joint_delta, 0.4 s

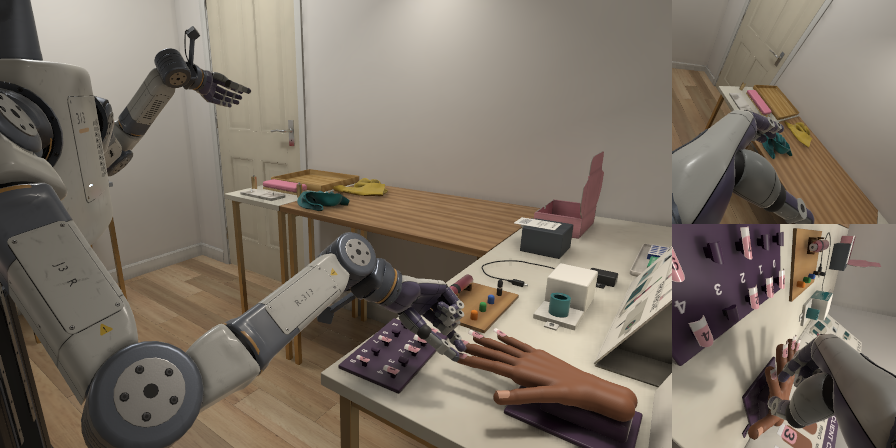R joints 31 35 -41 98 4 -62 -19, 651 -272 80, 48 -64 -60, 72 67 -14, 11, tips 15 29 125, 15 65 126, 7 44 74, -10 41 66, -22 39 59. L joints -19 67 59 137 32 -96 129, 419 543 464, 94 10 -34, 12 -99 6, 96, tips 15 12 123, 21 -106 124, 4 -106 125, -13 -107 122, -28 -104 102. Torso joints 700. Base. Camera 318 -798 467, 25 92 -29, 96 -27 -2

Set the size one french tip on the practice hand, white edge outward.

R498424485492414470551503t500498500i500502500m500500499r500499499l500500500 L500500500500500500500500 B500500500
